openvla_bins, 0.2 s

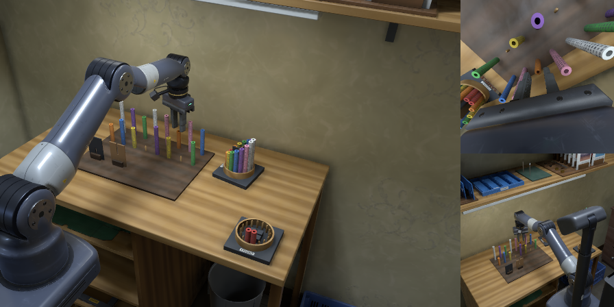R -180 -95 1455, -5 83 55, -75 -39 53, 28. Base. Camera 831, 5 -83 -55

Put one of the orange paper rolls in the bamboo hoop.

128 135 133 128 128 128 65 128 128 128
